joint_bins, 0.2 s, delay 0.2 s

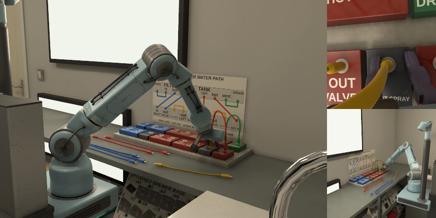R joints 57 43 37 106 5 6 -49, 609 -249 63, 64 6 -77, 10 -100 0, 30. Torso joints 539. Base. Camera -575 -856 474, 79 58 -19, 59 -81 2

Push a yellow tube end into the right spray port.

133 115 130 140 127 130 128 96 128 128 128 128
